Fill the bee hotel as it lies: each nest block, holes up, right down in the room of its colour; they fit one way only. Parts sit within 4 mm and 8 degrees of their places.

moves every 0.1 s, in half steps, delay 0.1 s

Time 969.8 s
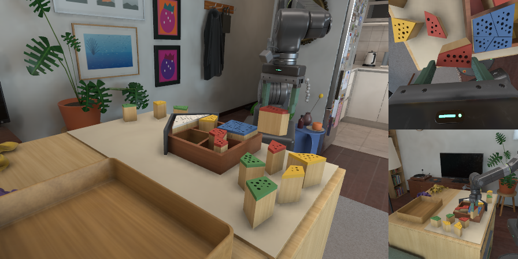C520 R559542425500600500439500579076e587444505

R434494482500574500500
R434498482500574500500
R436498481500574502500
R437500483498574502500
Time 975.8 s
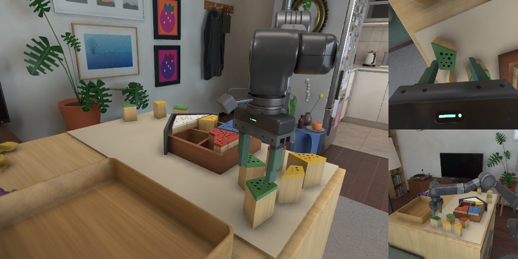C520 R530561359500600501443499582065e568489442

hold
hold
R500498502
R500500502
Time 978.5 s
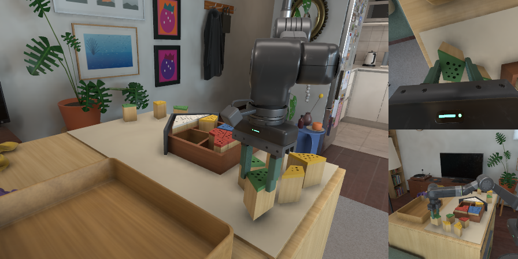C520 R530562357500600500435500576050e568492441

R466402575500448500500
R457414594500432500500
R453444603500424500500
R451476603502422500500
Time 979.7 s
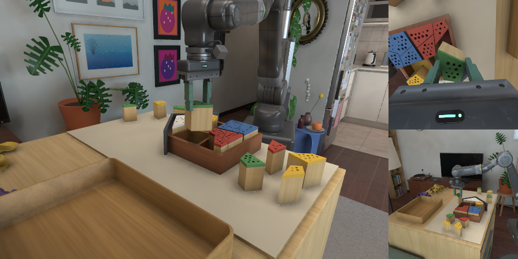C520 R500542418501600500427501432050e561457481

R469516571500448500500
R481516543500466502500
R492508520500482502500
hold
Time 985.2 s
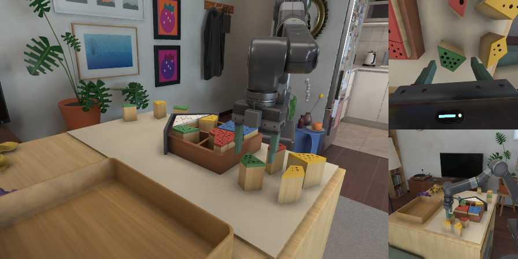C520 R535563384500600500581500441074e572468461

R500518502502498500460
R500504502500500500460
hold
R500498502500500500460
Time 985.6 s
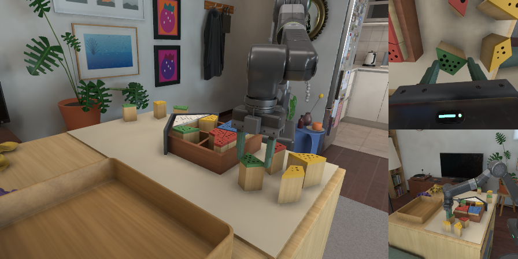C520 R535566384500600500581500442059e572469460

R500498502500500500490
R500498502500500500490
R500498502500500500490
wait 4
R494476512500510500500
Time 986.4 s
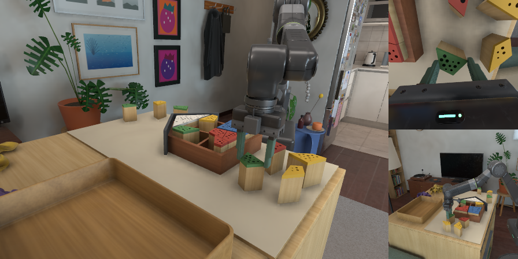C520 R535566384500600501581500442059e572469459

R487452523500524500500
R476424540498544500500
R467408553500562500500
R461404562500572500500
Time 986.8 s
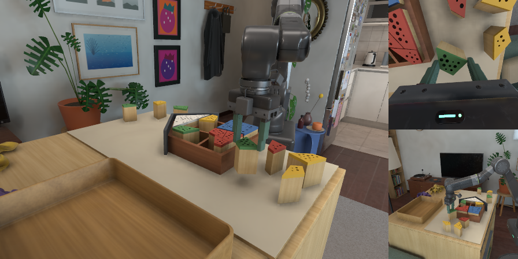C520 R530551391500600500559500419059e571462469

R461416562500576500500
R459446565500576500500
R459476565500576500500
R459492565502576500500
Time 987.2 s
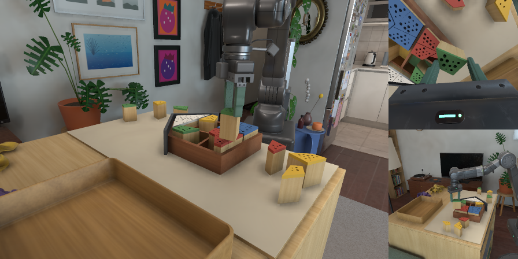C520 R522539403500600499513499401059e570457478

R461496564502576500500
R461498564500576500500
R462498566500576500500
R460498566500576500500
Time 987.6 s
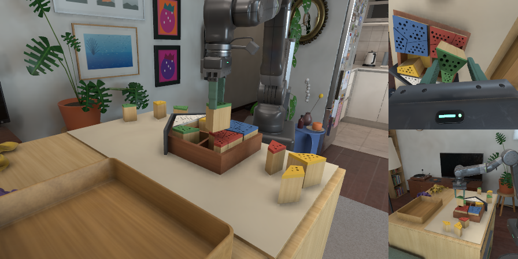C520 R513539417501600499456500410059e568453486

R459498565502576502500
R461498564502576502500
R463500564500576500500
R463506562500574500500
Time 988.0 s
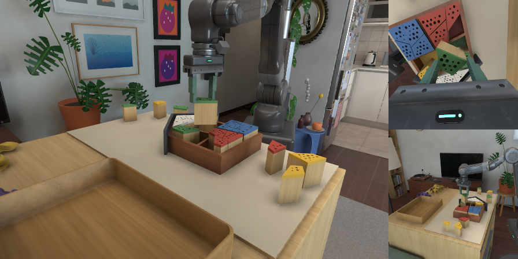C520 R504539431500600500414500449059e566451492

R464512557500568500500
R473516543500550500500
R486516530500532500500
R495508513502516502500
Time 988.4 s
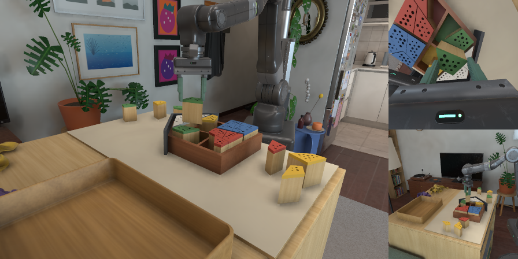C520 R496542441500600499400500491059e563450496

hold
R502498502500500500500
hold
R502500502
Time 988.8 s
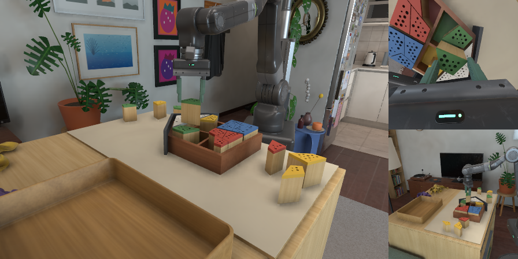C520 R496543442500600500400500495059e563450496

R504504501498498500500
R504510501498498498500
R502516502
R500522502
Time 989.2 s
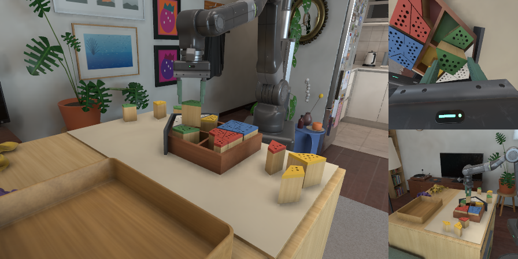C520 R496545442501600499400501494059e563450496

R502524500
R502524498
R500526498
R500526500
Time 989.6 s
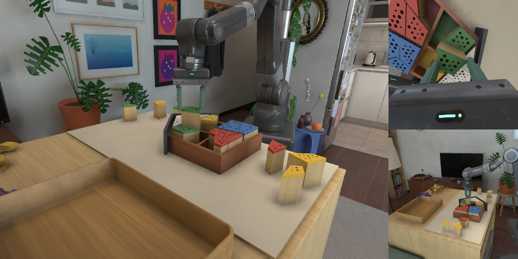C520 R496551441501600499400501494059e561452494

R502528502
R503532503
R501534504
R501530504
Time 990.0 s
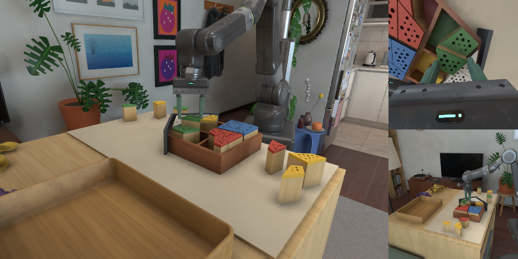C520 R496559442501600499400501494059e559453492

R503520503
R503512503
R502506502
hold
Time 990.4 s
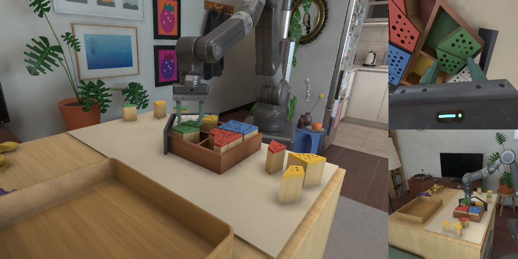C520 R496562442500600499400500494059e558454491

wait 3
R504498501
hold
hold
R505498503
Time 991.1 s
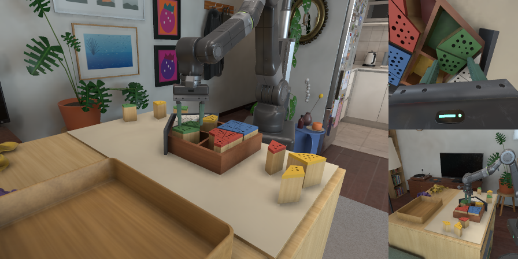C520 R496562442500600499400500494059e558454490

hold
hold
R505500503502500500510
R505500503502500500505
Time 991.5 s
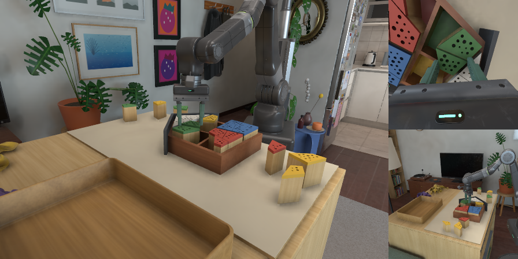C520 R496562442500600499400500494059e558454491

hold
hold
hold
hold
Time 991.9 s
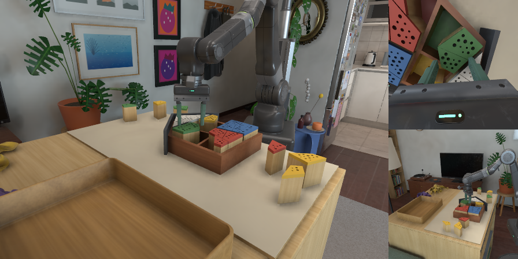C520 R496562442500600499400500494064e558454491

hold
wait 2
R503488505
R504476516498498500515
R497470544498496500500
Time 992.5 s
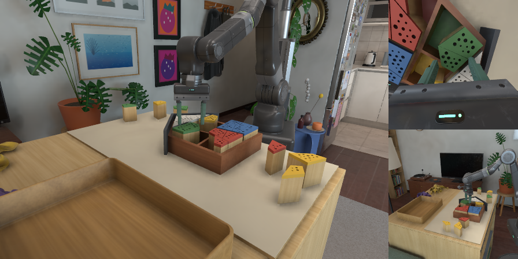C520 R497560443500600499400500494064e559453492

R492472574500496500500
R486482602500496500500
R484494618500496500500
R483498627502494500500
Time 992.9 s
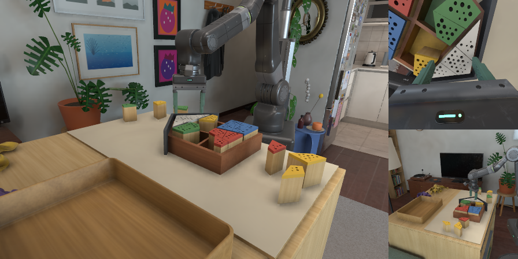C520 R494556460500600498400500491079e561450500

R483498627502494500500
R483498627502494500500
R483502625502494502500
R482512621502494502500
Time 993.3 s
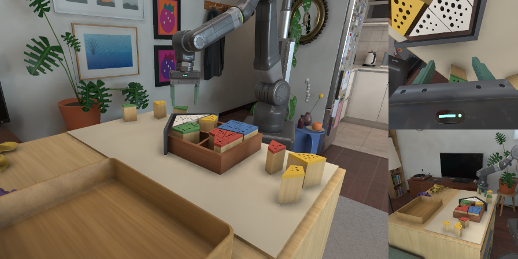C520 R489557491501600499401500486079e563446514

R484522612
R488526585502496500500
R494524555
R497516525
